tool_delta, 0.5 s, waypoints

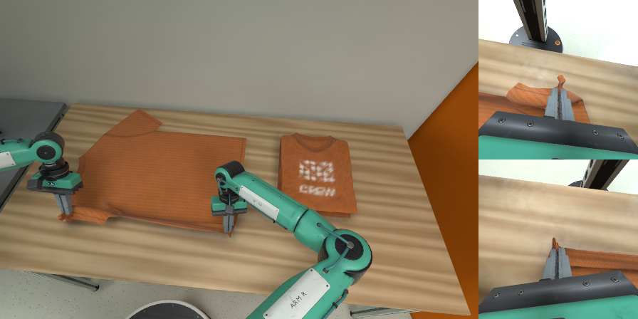R -31 837 291, -4 87 -50, -98 -14 -16, 3. L -523 731 311, -5 87 -50, -99 0 10, 4. Base. Camera 884, 1 83 56, 100 -1 0

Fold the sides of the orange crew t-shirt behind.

R487496484498507505502 L462501474500506499496 B500500500
